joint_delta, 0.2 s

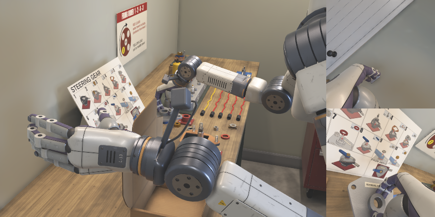R joints 28 14 -8 73 4 -65 20, 668 -309 128, 0 -1 -100, 96 -26 0, 34, tips 16 22 124, 24 71 125, 6 70 125, -10 42 56, -22 41 51. L joints -33 18 49 135 54 -24 75, 400 466 458, 91 -40 3, -40 -91 -9, 96, tips 15 12 123, 21 -106 124, 4 -106 125, -13 -107 122, -28 -104 102. Torso joints 928. Base. Camera -19 886 725, 46 -79 -39, -86 -51 2

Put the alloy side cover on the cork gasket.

R439513503666502394520485t503528491i498485496m500486495r500501499l500500500 L499500501501501500500500 B500500500
